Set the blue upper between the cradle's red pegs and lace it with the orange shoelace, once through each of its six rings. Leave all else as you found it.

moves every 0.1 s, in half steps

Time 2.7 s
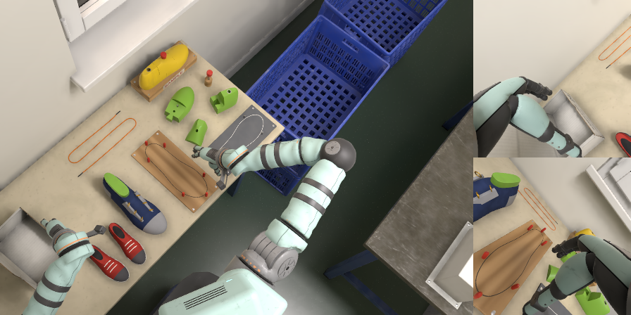C569 R523876383500600500422500563080t513490603i518589604m503590605e602790360 L426850318500600500578500437080t513510603i518411604m503410605e417833238

R501496497 L501496497
Rm500499500
Ri498500500m500484499
Ri496500500m500463488
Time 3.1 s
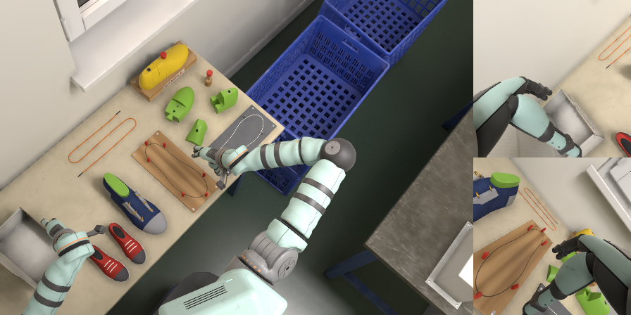C569 R523876383500600500422500563080t513490603i517589604m503585605e602790360 L426850318500600500578500437080t513510603i518411604m503410605e417833239

Ri496500500m501453468 L500498496
Ri497500500m502464463
Rm501484473
Rm501496488
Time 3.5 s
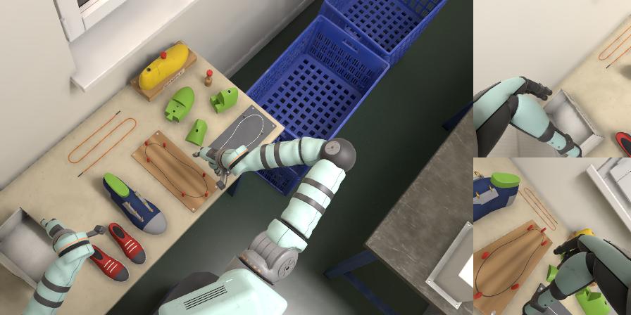C569 R523876383500600500422500563061t513490603i513589604m505537568e602790360 L426850318500600500578500437080t513510603i518411604m503410605e417833238

Rm500499494
Rm500500496
Rm500500497 B500497500
B501489499
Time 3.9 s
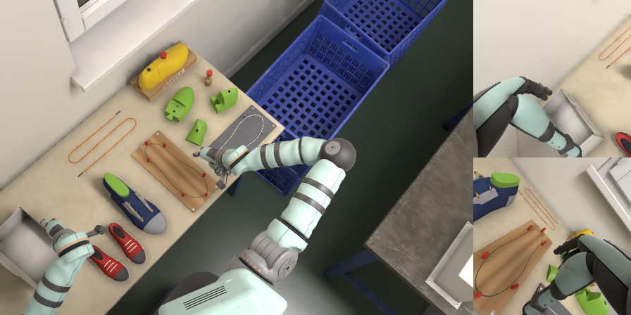C569 R524876383500600500422500563061t513489603i513589604m505537563e602790360 L426850318500600500578500437080t513510603i518411604m503410605e417833239

B502479498
B502468497
B503458496
B504451495
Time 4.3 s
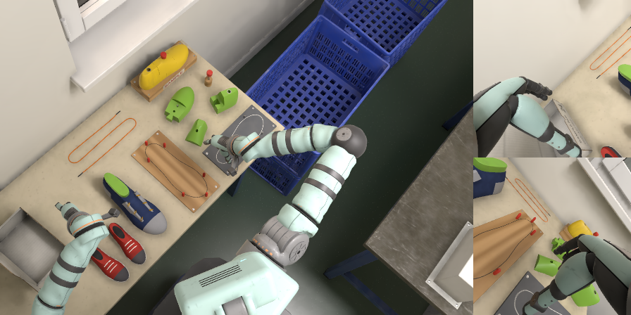C569 R534876396500600500423500563061t513489603i513589604m505537562e611790370 L436850332500600500577500437080t513510603i518411604m503410605e425833251

B504445495
B504439494
B505436494
B505436494
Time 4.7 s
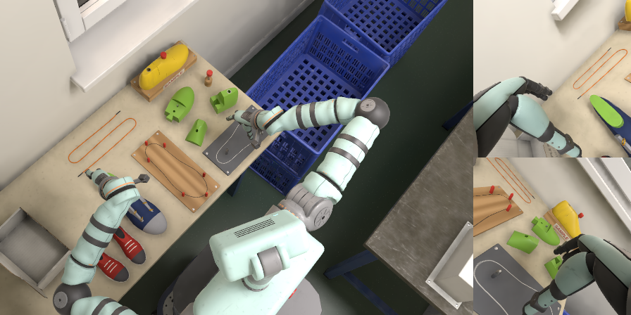C569 R552876419500600500424500565061t513489603i513589604m505537562e628790391 L453850357500600500576500435080t513510603i518411604m503410605e440833275

B505436494
B505438494
R502494495 B504443495
B503449495
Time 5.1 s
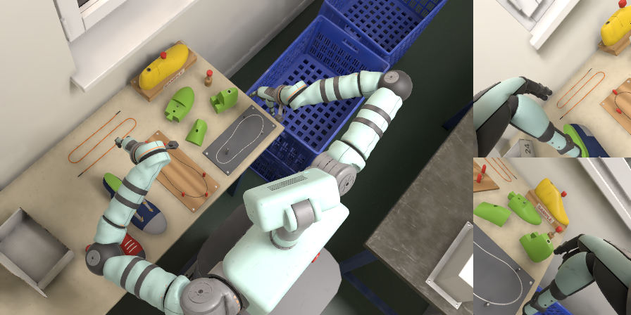C569 R569876439500600499425500566061t513489603i513589604m505537562e646789412 L469850378500600499575500434080t513510603i518411604m503410605e456833299

B503456496
B503465497
B502474497
B501485498
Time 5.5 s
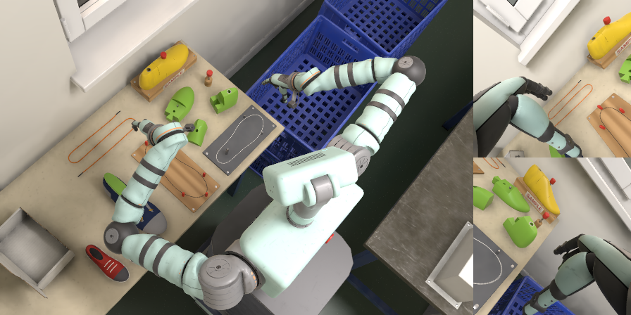C569 R581876451500600500426500567061t513489603i513589604m505537562e657789424 L480850392500600500574500433080t513510603i518411604m503410605e466833312

hold
hold
hold
hold
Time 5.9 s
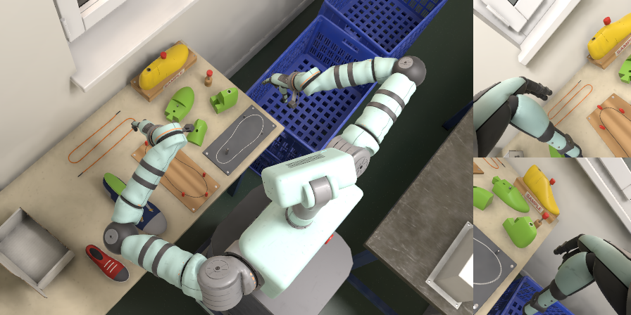C569 R581875451500600500426500567061t513489603i513589604m505537562e658789425 L479850392500600500574500433080t513510603i518411604m503410605e467833313

hold
hold
hold
hold
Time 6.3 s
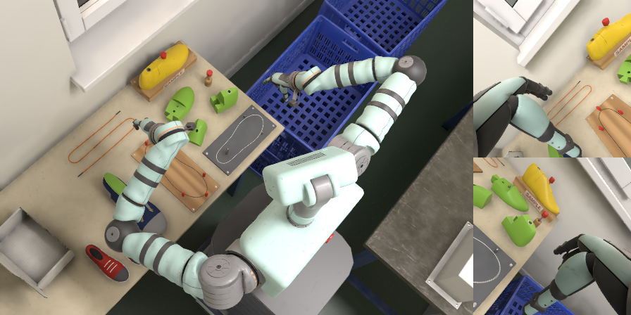C569 R581876452500600500426500567061t513489603i513589604m505537562e658789424 L480850393500600500574500433080t513510603i518411604m503410605e467833314

hold
R500494496 L500496496
hold
Re515524490 L502496499e495504507
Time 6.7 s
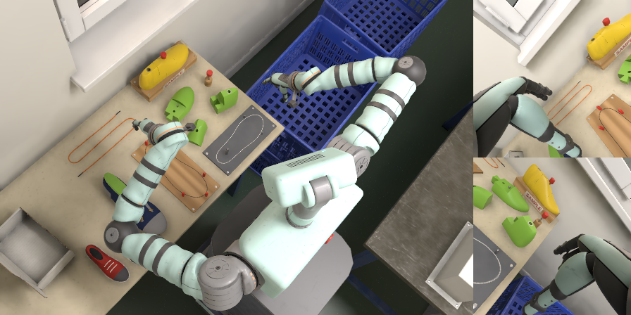C569 R581875452500600500426500567061t513489603i513589604m505537562e658789425 L480850393500600500574500433080t513510603i518411604m503410605e467833314

Re527546483 L501494497e489508510
R501494497e527552482 Le488510511
Re525552483 Le489506513
Re521552484 Le487508514
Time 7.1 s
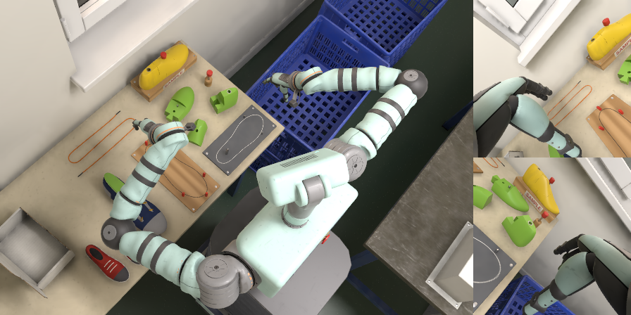C569 R581875452500600500426500567061t513489603i513589604m505537562e664800421 L480850393500600500574500433080t513510603i518411604m503410605e464834316

Re516548487 Le484506513
R501498497e512544489 L501496497e486504512
Re509536491 L501498497e488502511
Re504526495 Le490502507
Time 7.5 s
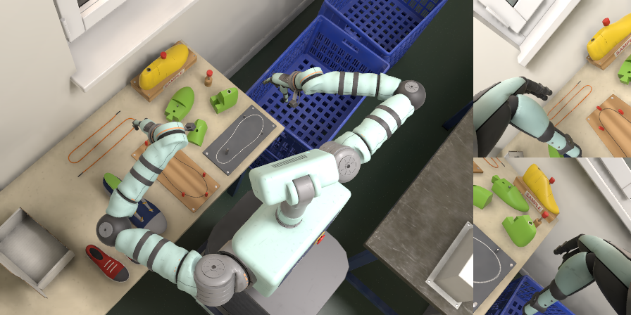C569 R581876452500600500426500567061t513489603i513589604m505537562e667810418 L480850393500600500574500433080t513510603i518411604m503410605e461835319

R499498498
hold
hold
L501500497
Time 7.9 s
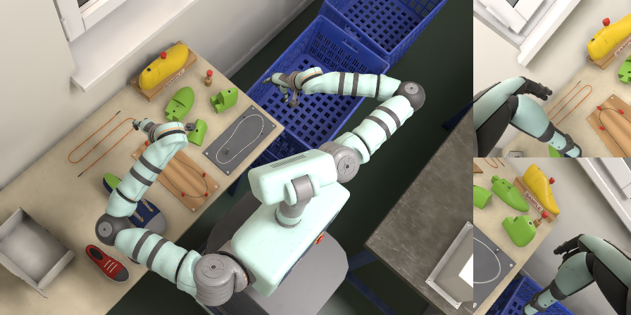C569 R581876452500600500426500567061t513489603i513589604m505537562e668812417 L480850393500600500574500433080t513510603i518411604m503410605e460835319

hold
hold
R492492493500496500500t500502501i500498501e496508505 L498502492501508502500
R479486486502490499500t500507501i500493501e494508510 L497508486500520504500t500495501i500503501m500502500
R462482479504480500500t500510498i500489496e483500520 L492514477499534507500t500499500i500501500m500501500
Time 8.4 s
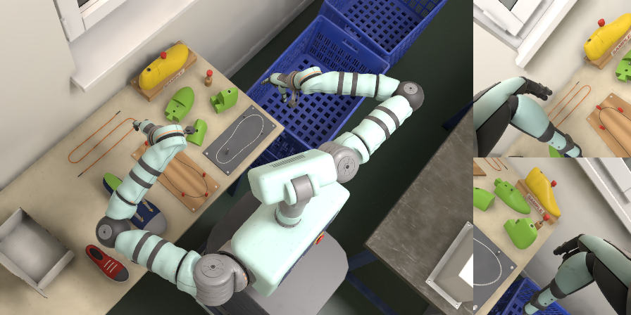C569 R579875451500600500423500564057t513491604i513586605m505537562e667813418 L480851392498600500569501428080t513509604i518411604m503411605e460839317

R450478474504472500500t500512494i500488492 L491520471499546507500t500495501i500504501m500503500
R444482471504464500500i500491488 L490524467500554509500t500502500i500499500m500501500
R440488471505456502500i500491489 L489526465501558511500m500499500e509568448
R440492471507452501500t496498492i500490494 L489526465499558512500m500499500e512560449
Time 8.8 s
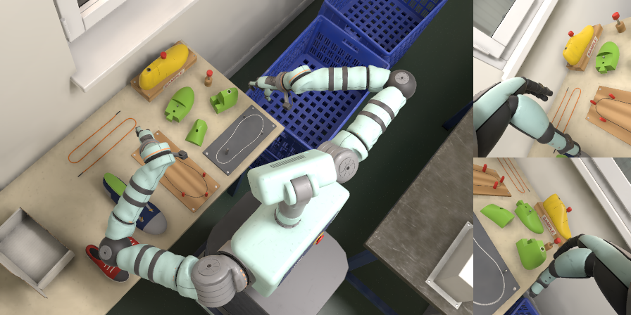C569 R567872445500600504409498541032t514509605i513570595m505537562e658807425 L477856385492600502536505407080t513508604i518412605m503412605e462854307

R440496471507450501500i501490497 L489526465499558512500e512550449
R440498471505450502500t499499488i501491499 L489526465499558512500e512540449
R440498468505448502500t500507492 L489528465498558510500e512534453
R441496470507448501500t501511495i501495500 L488526464498558510500e512528458
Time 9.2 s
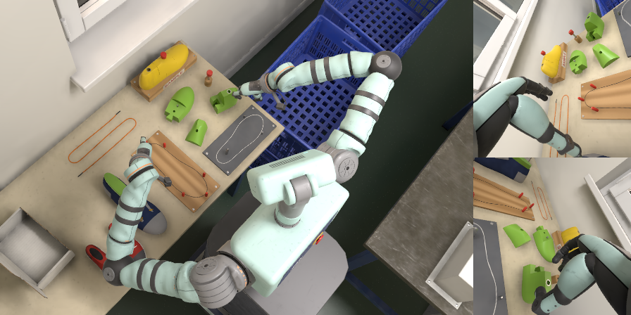C569 R553872439497600509400497503027t513509593i514559592m505537562e641792431 L475863378485599507491506401080t513509604i518412605m503412605e464863295

R440498472507450501500t501510497i501495500 L488526464499558512500e511524460
R440498471507450501500t501509499 L489526465499558512500e509518466
R441498470508448503500t501509500 L489526465499556512500e508514471
R441498470506448503500t500501500i500498499 L489530461498548510500e508514469
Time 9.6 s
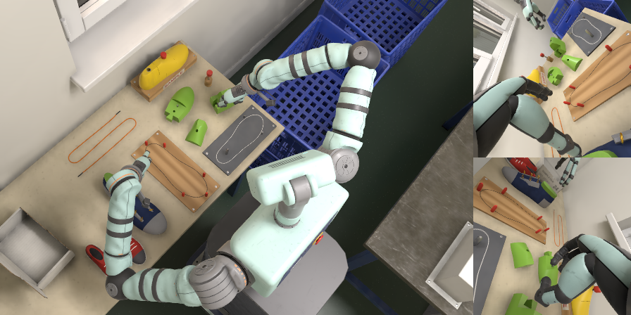C569 R541871434494599512405498469013t514519591i515555592m505537562e625790435 L472868372482597513454503411080t513509604i518412605m503412605e466868287

R442498471505448502500t500502498i501493497m500500498e437520517 L486536456499538507500
R444498471507450501500t500500499i499500500m501500500e429510510 L481542451500522504500
R449498472507456501500t501503500m500500501e432504504 L483546450499510503500
R461496477504466503500t500502500i500499500m500500501e446504501 L488536459
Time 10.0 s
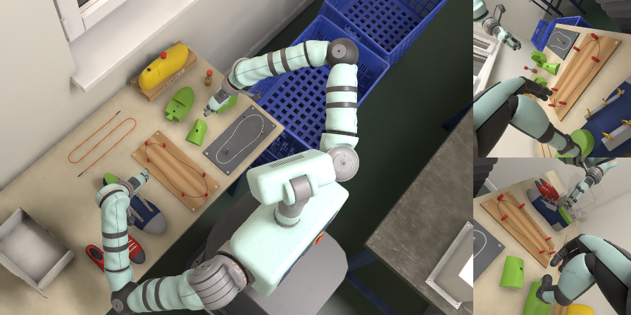C569 R528872428488598513424500435009t514522590i515552591m506537562e611792437 L468877362481597518434501425080t513509604i518412605m503412605e471873277

R475496486504478503500t500507498i501493497m500500498e463502499 L491522473
R490498494503490501500t500501500i500499500m499500500e479502499 L498508488
Ri499504502m500500501e494504501 L503500496
Ri499505502m500500501 L502498499
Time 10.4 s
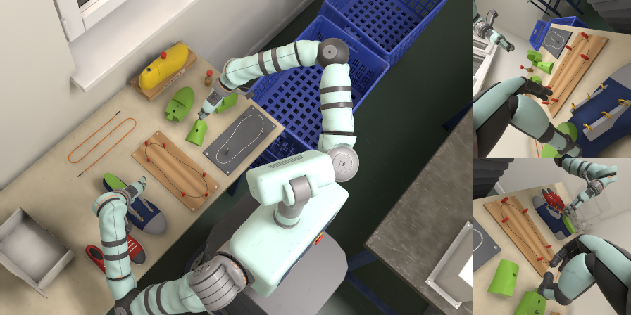C569 R522872426486598513434500425005t514526590i515551591m505536562e606792437 L467882357481597517433500425080t513509604i518412605m503412605e473874273

hold
hold
hold
R504496498 L502494499
R504494498 L504494498
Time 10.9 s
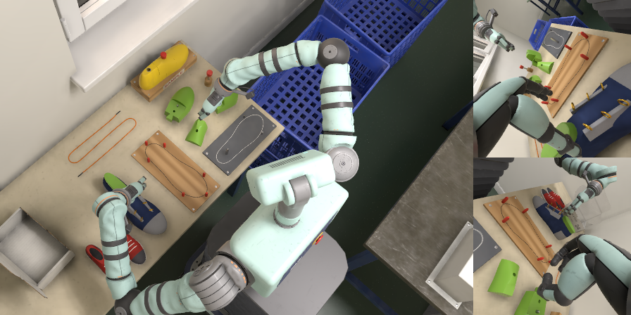C569 R523872426486598513434500425007t514525590i515554592m505536562e606793437 L467882358481597517433500425080t513509604i518412605m503412605e473874273

hold
hold
hold
L497508499
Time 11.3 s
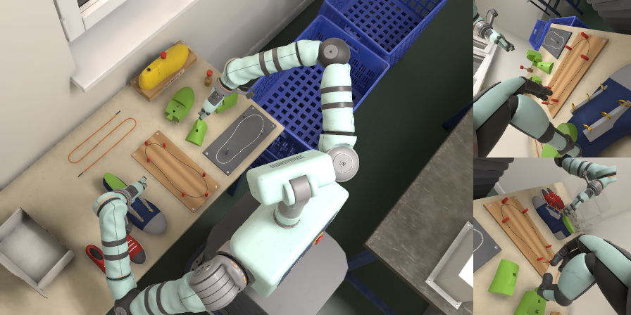C569 R523871426486598513433500425007t514525590i515554592m505536562e606792437 L467882357481597517433500425080t513509604i518412605m503412605e473874273

L496520500
L495532503
L493540504501502502500
L493542504
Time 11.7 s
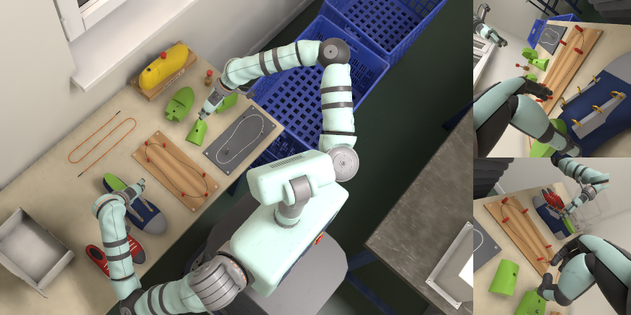C569 R523871426486598513433500425007t514525590i515554592m505536562e606792437 L465889358481597517433500426080t513509604i518412605m503412605e476878273

L495540503500500500500e525524509
L496540502
L499536503
L499528503
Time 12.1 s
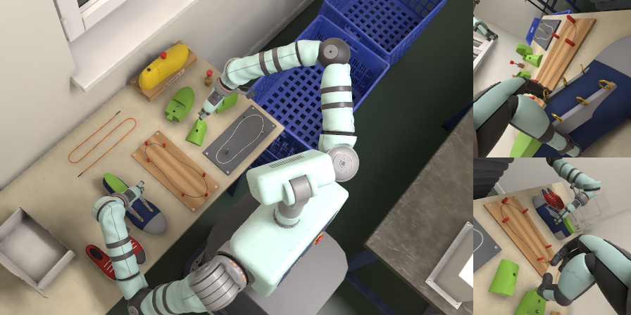C569 R523871426486598513433500425007t514525590i515554592m505536562e606792437 L464899359481597517433500426080t513509604i518412605m503412605e481882275

L500520500
L499510498
hold
L502496499
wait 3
Lt500492501i500506501m500505500
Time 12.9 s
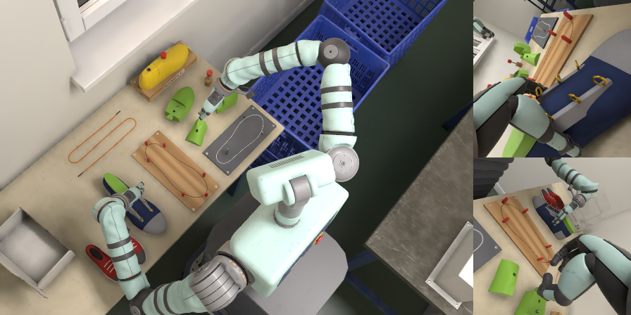C569 R523871426486598513433500425007t514525590i515554592m505536562e606792437 L464902359481597517433500426080t513509604i518412605m503412605e483884275

hold
Li500505500m500505500
Lt500495500i500504500m500505500
Lt500496500i500504500m500505500
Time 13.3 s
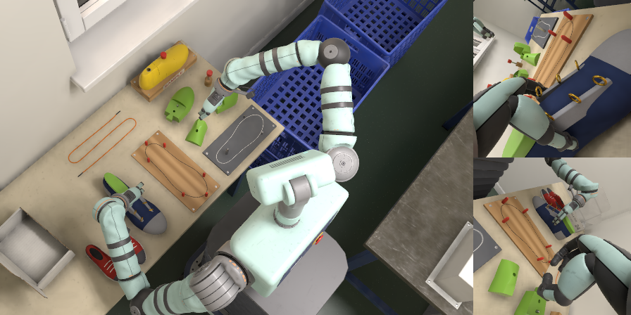C569 R523871426486598513433500425007t514525590i515554592m505536562e606792437 L464901359481597517433500426070t513501605i518419605m504418605e483884275

Lt500496500i500504500m500505500
Lt500495500i500504500m500505500
Li500504500m500505500
Lt499501500i500504500m500505500
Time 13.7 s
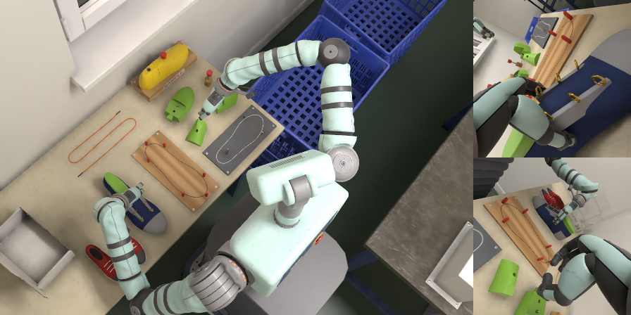C569 R523871426486598513433500425007t514525590i515554592m505536562e606792437 L464902359481597517433500426061t513497605i518424605m504423605e483884275

Li500504500m500505500
Li500504500m500505500
Li500499500m500505500
Lm500502500
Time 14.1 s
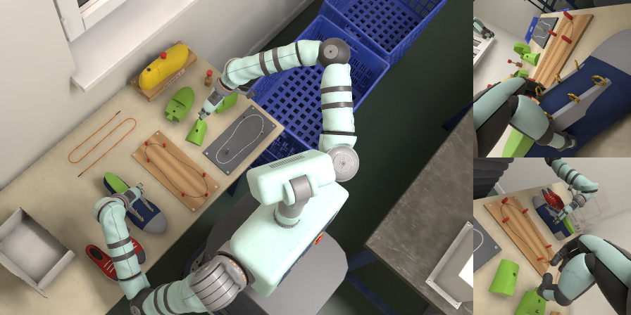C569 R523871426486598513433500425007t514525590i515554592m505536562e606792437 L464901360481597517433500426058t512499605i518427605m504429605e483884275

Lt501491501i500505500m500502500
Lt501482500i500512499m500505499
Lt501476498i500516498m500508498
hold
Lt501478497i500516498m500510498
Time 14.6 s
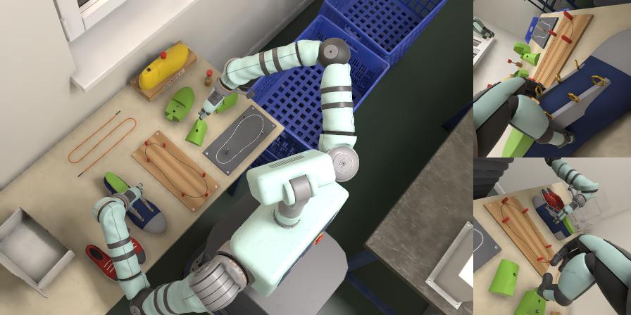C569 R523871426486598513433500425007t514525590i515554592m505536562e606792437 L464901360481597517433500426051t513494605i518429605m504430605e483884275

hold
hold
hold
R501500497 L501492497
R500502496 L501486497
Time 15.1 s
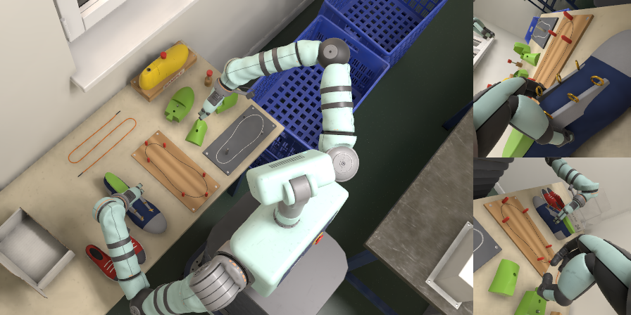C569 R523872426486598513433500425007t514525590i515554592m505536562e606793437 L464901359481597517433500426048t513492605i518431605m504432605e483883275

R500502496 L502470499
R501500497 L505454502
L514442510e476480515
L527432522e474480527
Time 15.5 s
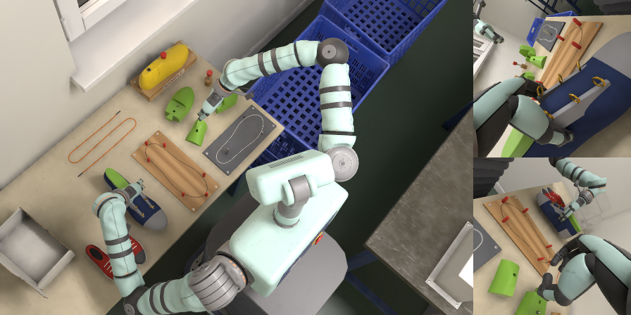C569 R522872426486598513433500425007t514525590i515554592m505536562e606793437 L465892361481597517433500426048t513492605i518431605m504432605e479880276

L544440538
R502498499498500501500 L558456555
L569472568e502500569
L576486573
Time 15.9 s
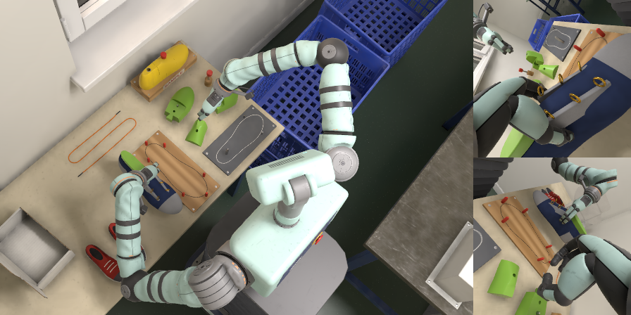C569 R522873426485598513433500425007t514525590i515554592m505536562e606793437 L476885372481597517433500426047t513492605i518432605m504432605e476878287

L578492572
L572498564e528510567
L559504553
L546506541
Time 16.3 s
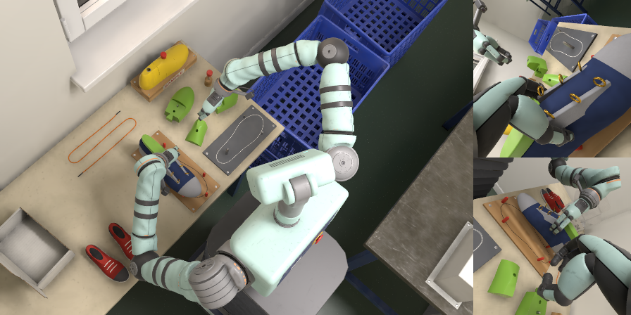C569 R522873426485598512433500425007t514525590i515554592m505536562e606793437 L493887389481597517433499426047t513492605i518432605m504432605e481880302

L532504526
L519502515
L509498504
L504494498
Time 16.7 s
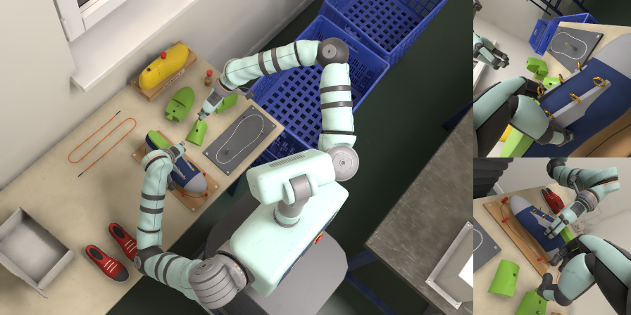C569 R522873426485598512433500425007t514525590i515554592m505536562e606793437 L496888392481597517433500426047t513492605i518432605m504432605e484880306

L503492496
hold
Lt499480498
hold
L501494497500498500500
L500500496497496499500
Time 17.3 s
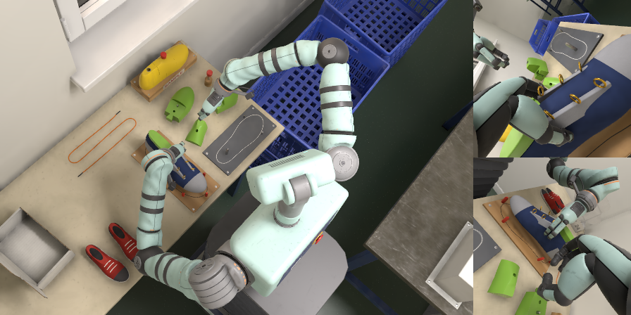C569 R522873426485598512433500425007t514525590i515554592m505536562e606793437 L496888392481597517433500425047t512492605i518432605m504432605e484881306

L499504494495496498500
L499504494495496498500
L500502496496496500500
L500502496
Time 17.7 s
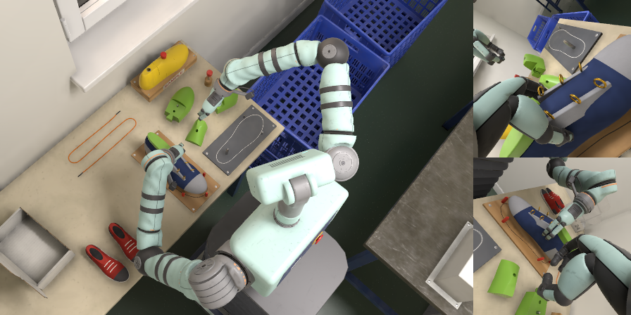C569 R522873426485598512433500425007t514525590i515554592m505536562e606793437 L496891391481597513436498423047t512492605i518432605m504432605e484881306

L501502497500498500500
L503504496
L503504496500500500500
L501504497
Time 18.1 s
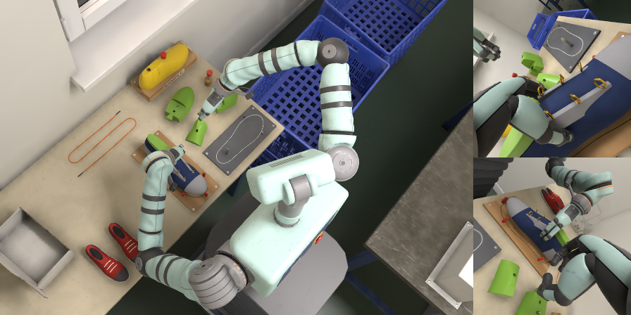C569 R522873426485598512433500425007t514525590i515554592m505536562e606793437 L496893391481597512436497423047t512492605i518432605m504432605e485882305

L501504497e510506502
L503504496
L503502496
L501502497
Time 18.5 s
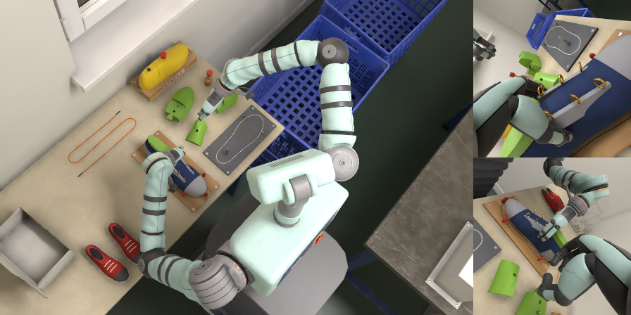C569 R522873426485598512433500425007t514525590i515554592m505536562e606793437 L496896391481597512436497423047t512492605i518432605m504432605e487883304

L501504497
L501504497
L501504497
L501504497
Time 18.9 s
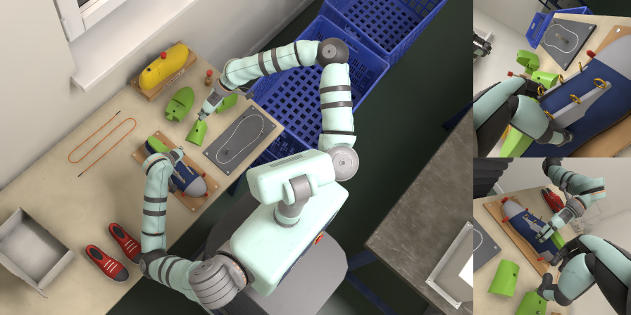C569 R522873426485598512433500425007t514525590i515554592m505536562e606793437 L496898391481597512436497423047t512492605i518432605m504432605e488884304

L503504496
L503504496
L501504497t502480497i499513498
L502492499
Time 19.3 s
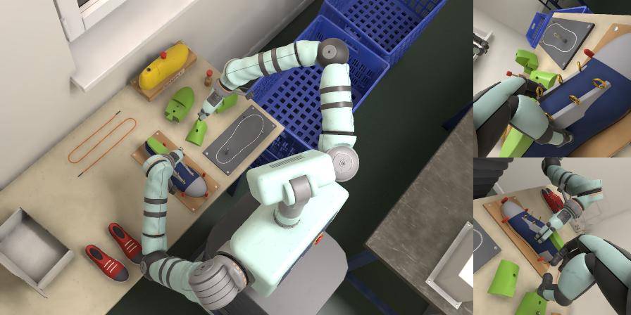C569 R522872426485598513433500425007t514525590i515554592m505536562e606793437 L496900391481597513436498423047t512492605i518432605m504432605e489884303

hold
hold
hold
hold
hold
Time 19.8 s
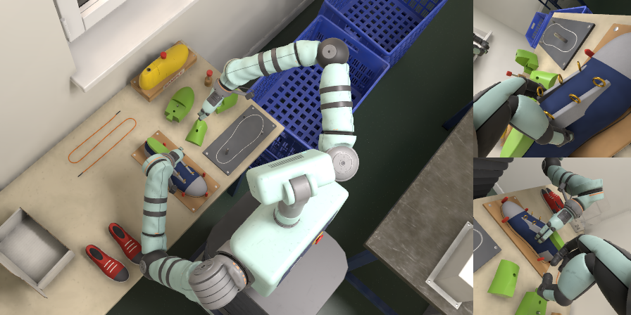C569 R522873426485598513433500425007t514525590i515554592m505536562e606793437 L496899391481597512436497423047t513492605i518432605m504433605e488884303

L501498497t500487499i499508500m500504500
Lt500497500i500502500m500501500
Lt500501500i500499500m500499500
Lt500501500i500499500m500499500
Lt500501500i500498500m500498500
Lt500501500i500498500m500497500
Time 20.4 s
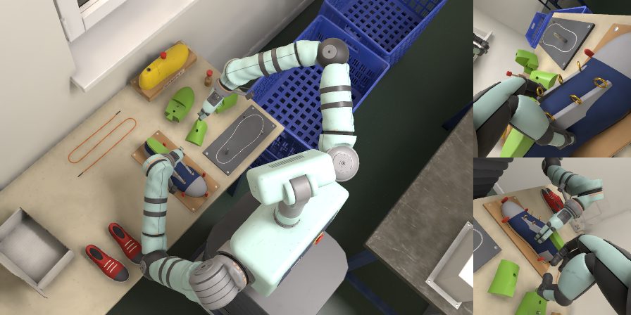C569 R522873426485598513433500425007t514525590i515554592m505536562e606793437 L496899391481597512436498423052t513495605i517430605m503431605e488884303

Lt500505500i500492500m500492500
Lt499511500i500488500m500488500
hold
Lt500503500i500495500
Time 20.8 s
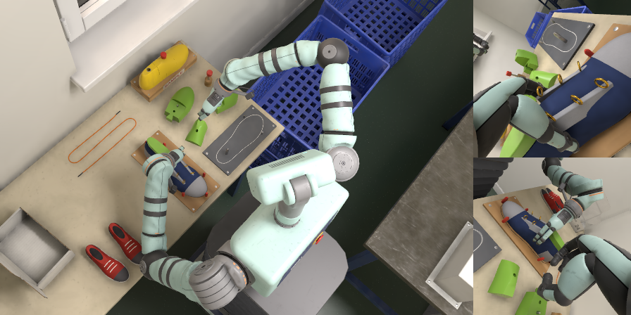C569 R522873426485598512433500425007t514525590i515554592m505536562e606793437 L496899391481597512436497423073t513505605i517419605m503420605e488884303

Lm500498500
hold
L501494497
L501488497
L501476497
